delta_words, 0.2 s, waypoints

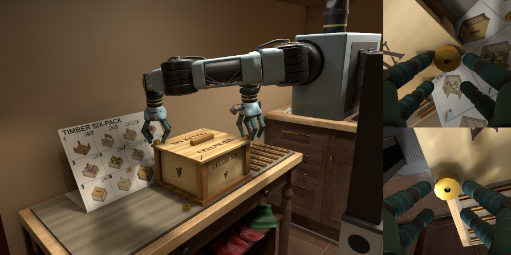R 224 334 1062, 7 100 4, -50 0 86, 33, tips 18 -25 131, 19 24 131, -19 24 131, -19 -24 131. L -145 334 1045, -1 100 9, -100 -1 0, 33, tips 19 25 131, 19 -24 131, -19 -24 131, -19 24 131. Base. Camera 533, -1 27 96, 100 3 0

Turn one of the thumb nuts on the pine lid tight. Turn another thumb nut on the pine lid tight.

R left 9 away 7 ccw 37 close 1t500500500i500500500m500500500r500501500 L left 11 near 4 ccw 39 tipright 1 close 1t500500500i500499500m500500500r500500500 B500500500
